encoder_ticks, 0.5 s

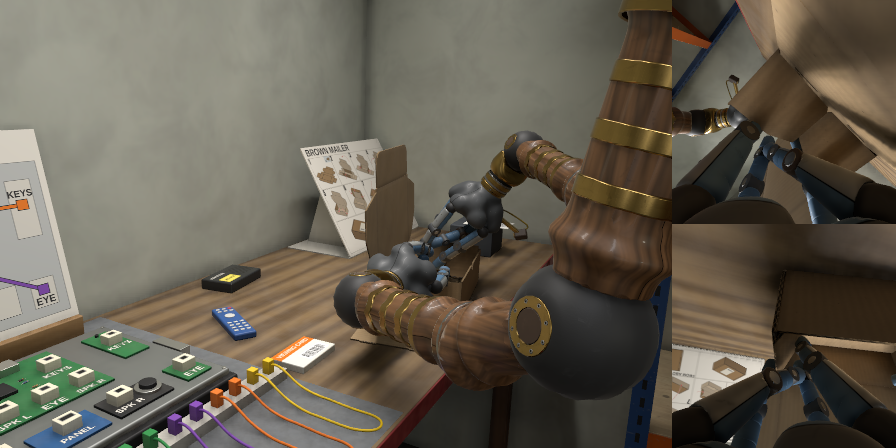R joints -56 30 88 97 1 -78 -115, 744 -232 65, 55 24 -80, 10 94 34, 0, tips 0 28 159, 29 8 189, -1 37 190, -32 3 190. L joints 75 10 -94 80 99 -49 -97, 635 -65 72, 39 -91 -13, -5 12 -99, 0, tips 0 -28 161, 33 -5 190, -1 -36 190, -32 -3 189. Torso joints 445. Base. Camera -68 725 401, 75 -62 -22, -63 -78 1
1408,2390,3046,3152,2060,1159,737,0,0,28,159,29,8,189,-1,37,190,-32,3,190,2897,2163,981,2962,3178,1493,941,0,0,-28,161,33,-5,190,-1,-36,190,-32,-3,189,445,0,0,2048

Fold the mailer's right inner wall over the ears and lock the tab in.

1298,2349,3097,3179,2069,1284,732,0,0,28,159,35,1,188,-1,33,189,-30,6,189,2834,2152,1052,2906,3233,1477,864,0,0,-30,159,37,11,190,-1,-34,190,-38,11,190,445,0,0,2048
